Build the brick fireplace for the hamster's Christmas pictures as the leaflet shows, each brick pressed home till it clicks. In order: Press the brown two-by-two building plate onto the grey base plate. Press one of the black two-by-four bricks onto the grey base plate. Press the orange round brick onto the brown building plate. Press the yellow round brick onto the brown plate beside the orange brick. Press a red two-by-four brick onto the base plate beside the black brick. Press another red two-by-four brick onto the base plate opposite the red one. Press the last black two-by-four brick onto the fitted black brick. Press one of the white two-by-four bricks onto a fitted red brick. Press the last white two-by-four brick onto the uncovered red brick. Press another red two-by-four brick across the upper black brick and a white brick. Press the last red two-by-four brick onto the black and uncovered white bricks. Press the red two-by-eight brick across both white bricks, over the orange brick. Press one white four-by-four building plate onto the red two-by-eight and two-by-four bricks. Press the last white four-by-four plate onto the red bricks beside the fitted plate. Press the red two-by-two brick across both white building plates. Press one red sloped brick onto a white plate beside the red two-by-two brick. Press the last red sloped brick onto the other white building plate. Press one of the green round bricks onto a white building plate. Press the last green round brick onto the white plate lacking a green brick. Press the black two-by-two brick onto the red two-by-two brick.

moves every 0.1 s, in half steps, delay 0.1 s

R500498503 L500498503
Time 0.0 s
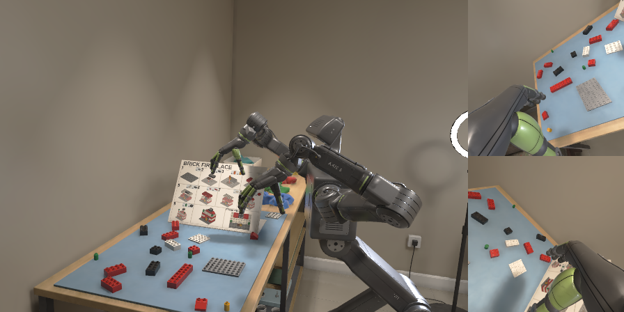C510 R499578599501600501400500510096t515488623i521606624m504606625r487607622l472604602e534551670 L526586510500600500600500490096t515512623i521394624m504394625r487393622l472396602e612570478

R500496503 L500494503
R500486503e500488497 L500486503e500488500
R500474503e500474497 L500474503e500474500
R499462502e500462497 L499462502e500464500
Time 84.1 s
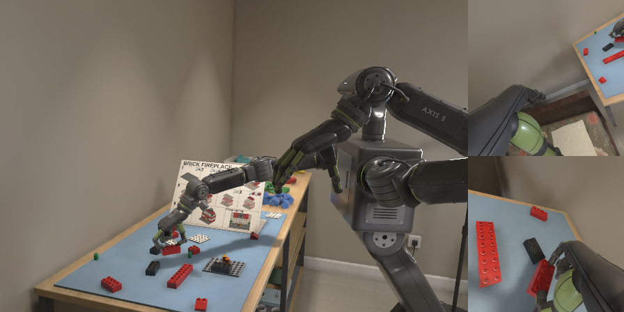C510 R452635547500600501412500452030t516516608i516578608m506545564r490542558l478541552e532576605 L541545423500600500600500498096t515512623i521394624m504394625r487393622l472396602e628529398

hold
hold
hold
hold
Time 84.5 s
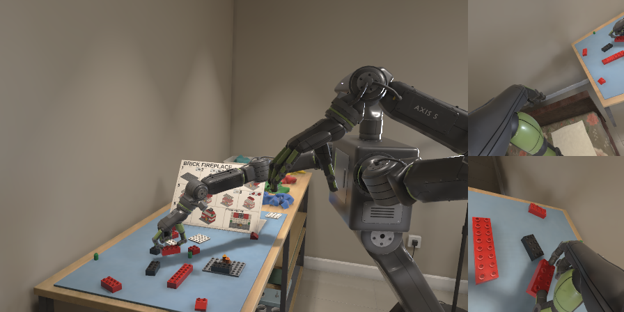C510 R451637549500600500412500453030t516516608i516578608m506545564r490542558l478541552e533576605 L539545425501600500600499497096t515512623i521394624m504394625r487393622l472396602e628529398

hold
hold
hold
hold
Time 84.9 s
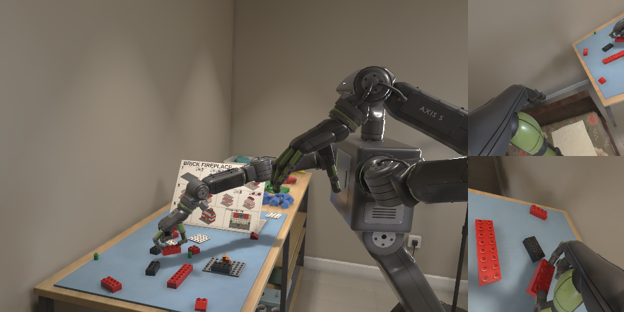C510 R452636548500600501412500452030t516516608i516578608m506545564r490542558l478541552e533576605 L540545424500600500600500498096t515512623i521394624m504394625r487393622l472396602e628530398

R513488500500496500500
R526480495500492500500
R549482492500484500500
R570492488500474500500
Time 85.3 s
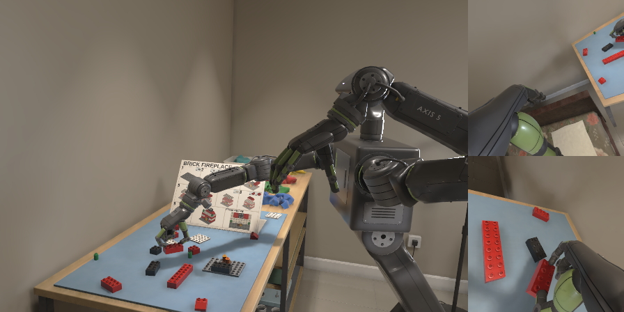C510 R454634547500600501413500450030t516516608i516578608m506545564r490542558l478541552e534576607 L540545424500600500600500498096t515512623i521394624m504394625r487393622l472396602e628530398

R582498485500468500500
R586500483498464499500
R586500483498464499500e520498536
R585498482498466499500
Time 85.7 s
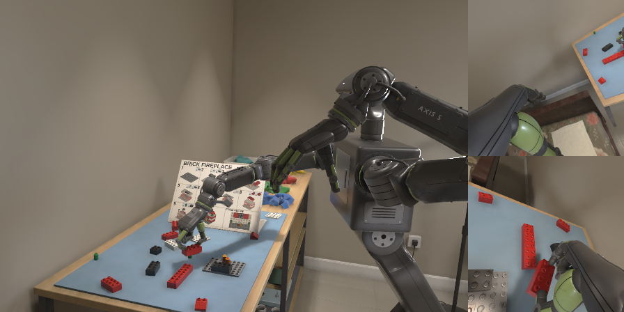C510 R473633543499600500429500430030t516516608i516578608m506545564r490542558l478541552e539577617 L540545424500600500600500498096t515512623i521394624m504394625r487393622l472396602e628530398

R586498483498466499500
R588500484500464497500
R586500483501464498500
R585498482500466500500
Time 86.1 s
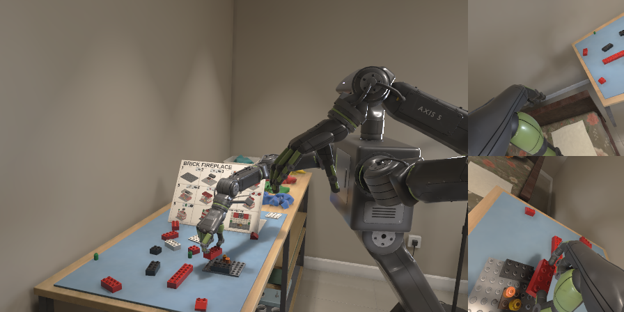C510 R491634539500600500450500413030t516516608i516578608m506545564r490542558l478541552e543577623 L540545424500600500600500498096t515512623i521394624m504394625r487393622l472396602e628530398

R582500482498468499500
R575502484498470499500e507498510
R554508491498476499500
R531514496501486498500
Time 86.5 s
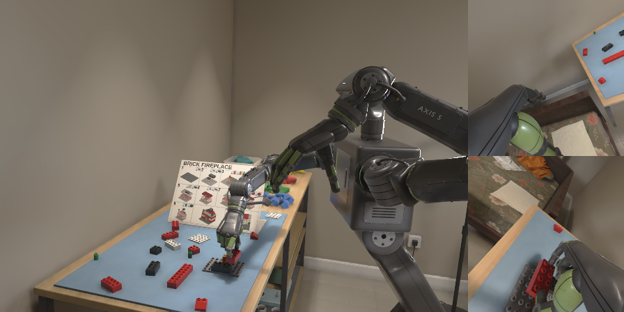C510 R508634535499600500471500404030t516516608i516578608m506545564r490542558l478541552e546577626 L540545424500600500600500498096t515512623i521394624m504394625r487393622l472396602e628530398

R514510498501494498500
hold
R500498503498500499500
hold
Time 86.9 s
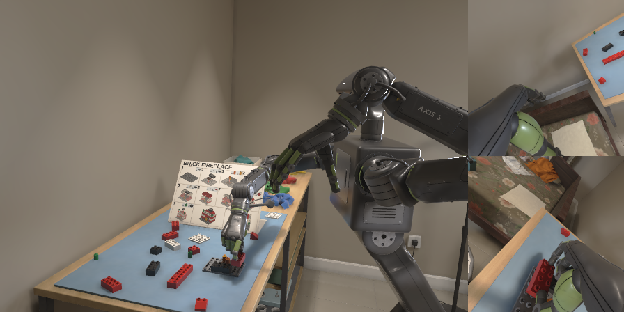C510 R511636534500600500476500403030t516516608i516578608m506545564r490542558l478541552e546578626 L540545424500600500600500498096t515512623i521394624m504394625r487393622l472396602e628530398

hold
R499506502
R497514500
R498520499500502503500
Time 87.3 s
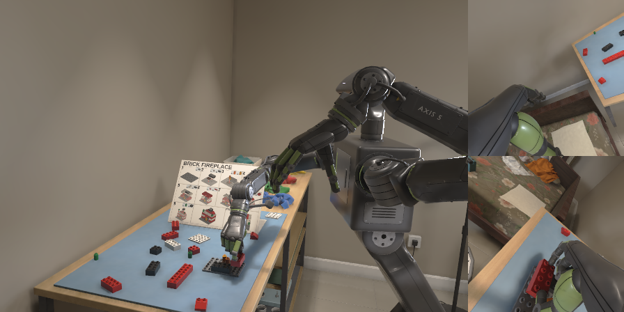C510 R510637535500600500476500403030t516516608i516578608m506545564r490542558l478541552e546578626 L540545424500600500600500498096t515512623i521394624m504394625r487393622l472396602e628530398

R499522502
R500520503
R498516503
R499512502
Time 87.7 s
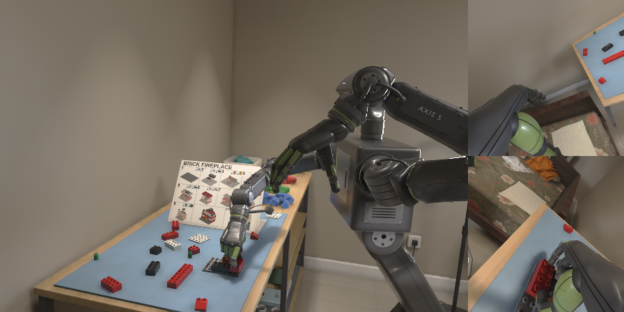C510 R510642534499600500475500403030t516516608i516578608m506545564r490542558l478541552e546581625 L540545424500600500600500498096t515512623i521394624m504394625r487393622l472396602e628530398

R502508501
hold
hold
R500500503
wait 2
R500504503
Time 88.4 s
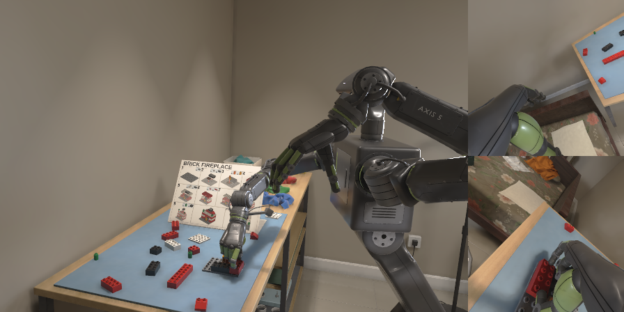C510 R509643534499600500475500403030t516516607i516578608m506545564r490542558l478541552e547581625 L540545424500600500600500498096t515512623i521394624m504394625r487393622l472396602e628530398

R502512504
R504520508
R506528509503500500500i500497501r500501499
R506536509504500498500
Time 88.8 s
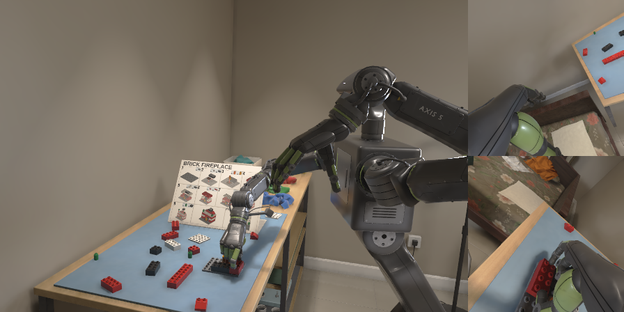C510 R510643534499600499475499403030t516516607i516578607m506545564r490542558l478541552e547582625 L540545424500600500600500498096t515512623i521394624m504394625r487393622l472396602e628530398

R506540512
R506542512505500496500
R506544512512500494500
R506544512516500492500
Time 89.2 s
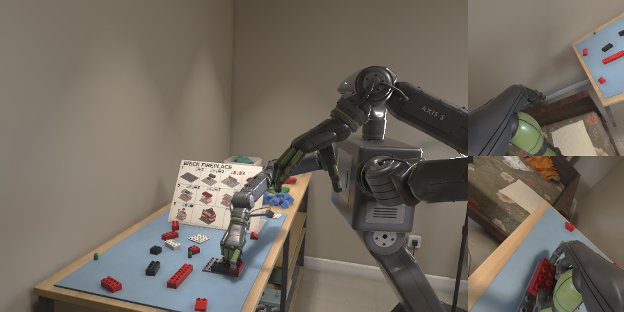C510 R510644535498600501474500403030t515517606i516580606m506545564r490542557l478541552e547582625 L541545424500600500600500498096t515512623i521394624m504394625r487393622l472396602e628530398

R506542512513500493500
R507542513509500494500
hold
hold
R506528512
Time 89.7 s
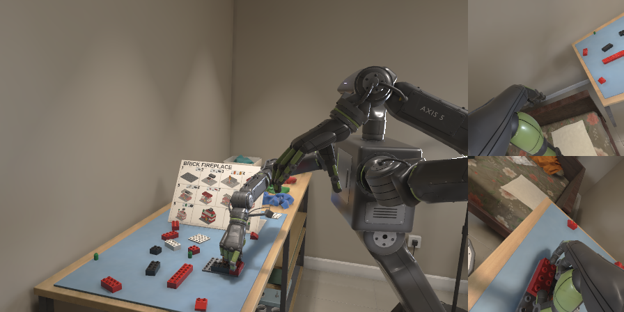C510 R510645535499600505474505403031t516516607i516579605m506545564r490542557l478541552e545582623 L541545424500600500600500498096t515512623i521394624m504394625r487393622l472396602e628530398

R504516508t500502500i500497502
R502504504t500501500i500499501
R502494501t500499500i500501502
R500488500t499497502i499502505
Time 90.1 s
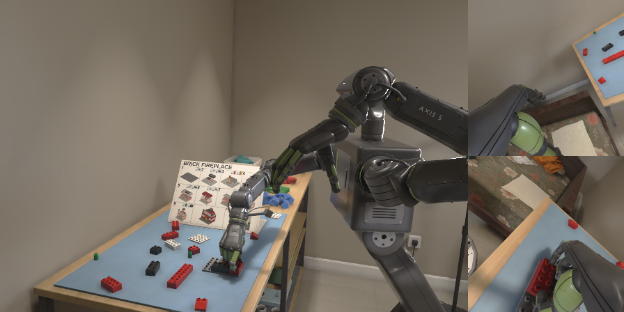C510 R510644535501600507474507404031t516516607i516579605m506545564r490542557l478541552e545581623 L540545424500600500600500498096t515512623i521394624m504394625r487393622l472396602e628530398

R500486500t499495503i499504507
R502484501
R502482501
Rt500499502i500499499m500499502r500500502l500500502
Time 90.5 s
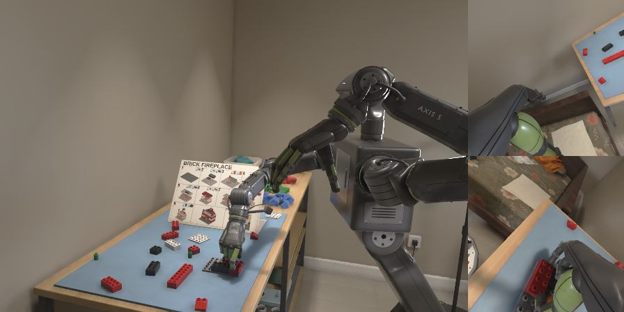C510 R510642535502600508475508404037t515512610i515582612m506545564r490542557l478541552e544580623 L540545424500600500600500498096t515512623i521394624m504394625r487393622l472396602e628530398

R502494501i500499500m500499505l501498503
Rt500500501m500500506r500497504l501498503
Rt500501500m500500506r500497504l500499502
R500496503t500502498i500499499m500500506r500499506l500499505
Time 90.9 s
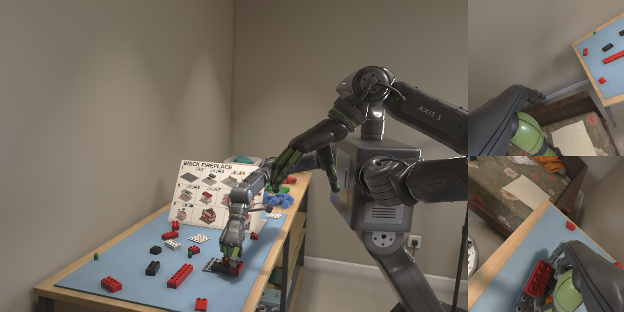C510 R510640534502600508475508404037t515511612i515582612m506544570r490541561l479539555e544580623 L540545424500600500600500498096t515512623i521394624m504394625r487393622l472396602e628530398

R500482503t500504499i500496499m500499503r500500504l500500504
R502464501t500502498i500498498m500500502r500501503
R502456501t500502500i500497500m499500500e492474504
R502458501t500499499i500501499
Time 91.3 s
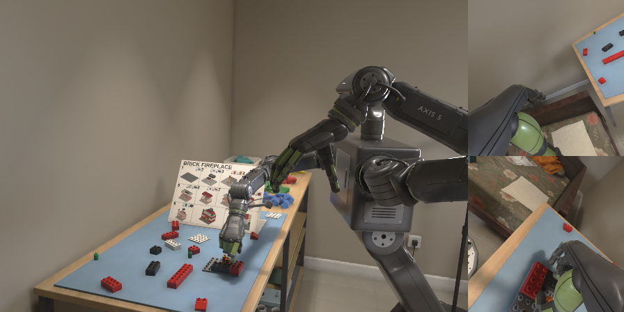C510 R509637535501600508475508404032t515514610i515579611m506544574r490540565l479539559e543578623 L540545424500600500600500498096t515512623i521394624m504394625r487393622l472396602e628530398

R502472501
hold
Rm501500500
hold
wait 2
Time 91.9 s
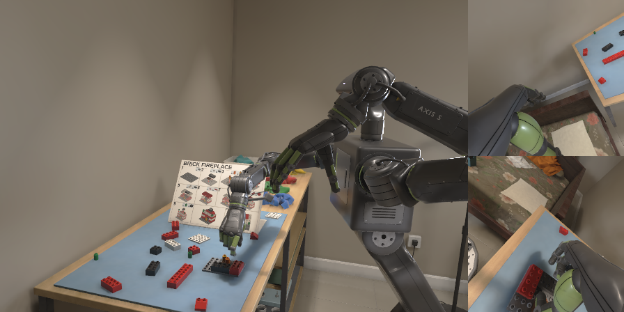C510 R509631534502600508475508404034t515513609i515580610m506544574r490541566l479539559e542574624 L540545424500600500600500498096t515512623i521394624m504394625r487393622l472396602e628530398

hold
R502500501
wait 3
B504499500
B514496500
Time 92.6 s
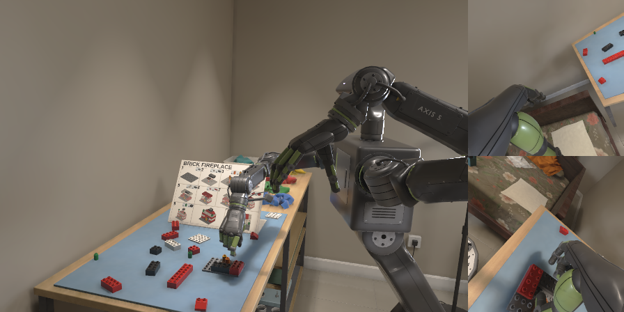C510 R509631534502600508475508404034t515513609i515580610m507544574r490541566l479539559e542575624 L540545424500600500600500498096t515512623i521394624m504394625r487393622l472396602e628530398

B528493501
B539490501
B542489501
B537490500
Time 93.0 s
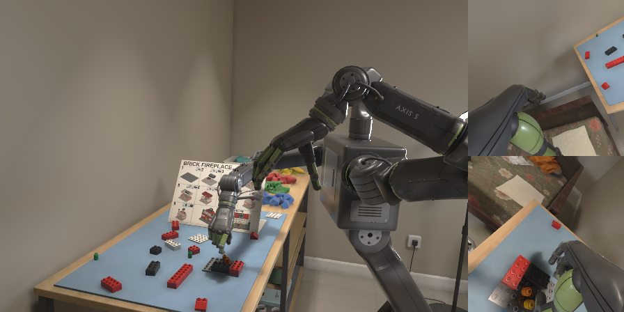C510 R500631537501600508475508404034t515513609i515580610m507544574r490541566l479539559e532575626 L531545427500600500600500498096t515512623i521394624m504394625r487393622l472396602e617529401

B526493500
B511497500
hold
hold
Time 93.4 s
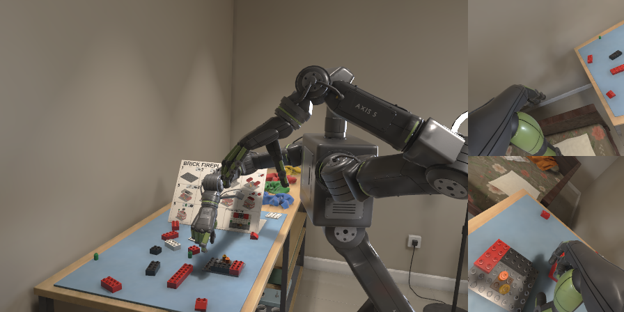C510 R486632541502600508475508404034t515513609i515580610m507544574r490541566l479539559e520574630 L517545431501600500600499498096t515512623i521394624m504394625r487393622l472396602e607530405

hold
hold
hold
hold
